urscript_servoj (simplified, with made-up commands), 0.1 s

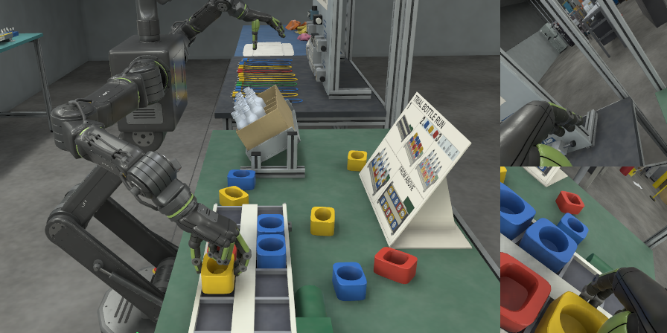R joints 97 107 -99 64 117 -61 -52, 272 -727 108, 0 -1 -100, 100 1 0, 53, tips 15 12 125, 24 80 125, 7 80 126, -10 43 56, -22 41 51. L joints 108 95 -67 133 71 -88 52, 372 412 338, 30 11 -95, -89 -32 -32, 96, tips 15 12 123, 21 -106 124, 4 -106 125, -13 -107 122, -28 -104 102. Torso joints 355. Base. Camera 365 -1531 654, -3 92 -39, 100 3 -2
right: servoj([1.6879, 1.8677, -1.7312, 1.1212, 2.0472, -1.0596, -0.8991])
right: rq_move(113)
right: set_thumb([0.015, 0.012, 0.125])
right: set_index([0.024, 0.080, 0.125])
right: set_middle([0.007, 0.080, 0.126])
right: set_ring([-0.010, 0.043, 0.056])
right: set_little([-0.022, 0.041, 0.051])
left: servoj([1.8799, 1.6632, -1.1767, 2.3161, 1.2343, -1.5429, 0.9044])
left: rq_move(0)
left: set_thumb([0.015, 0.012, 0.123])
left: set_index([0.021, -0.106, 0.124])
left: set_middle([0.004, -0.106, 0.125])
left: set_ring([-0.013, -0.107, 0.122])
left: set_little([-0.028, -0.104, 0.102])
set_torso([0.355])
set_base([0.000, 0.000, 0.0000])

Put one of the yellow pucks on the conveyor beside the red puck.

right: servoj([1.7458, 1.8721, -1.7922, 1.1228, 2.0381, -1.0469, -0.9065])
right: rq_move(153)
right: set_thumb([0.016, 0.037, 0.121])
right: set_index([0.023, 0.068, 0.124])
right: set_middle([0.006, 0.068, 0.123])
right: set_little([-0.021, 0.041, 0.051])
left: servoj([1.8771, 1.6674, -1.1803, 2.3196, 1.2312, -1.5372, 0.9063])
set_torso([0.357])
set_base([0.000, 0.000, -0.0002])
